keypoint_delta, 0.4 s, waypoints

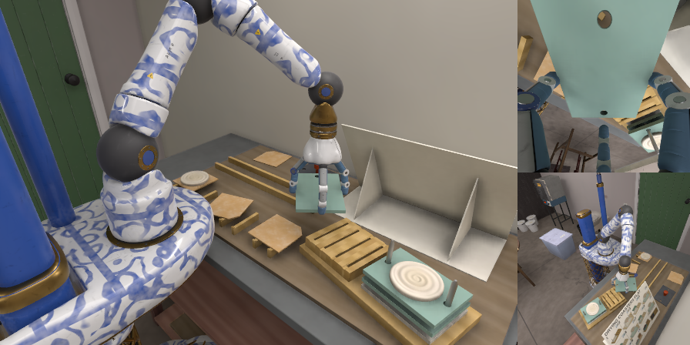R 131 437 686, -2 99 -11, 82 -5 -57, 122, tips 0 -73 147, 63 37 147, -54 31 149. Base. Camera 1360, -2 47 88, 100 4 0

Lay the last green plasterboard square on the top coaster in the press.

R552477417507500460512499537t499507501i493491502m500500500 B500500500
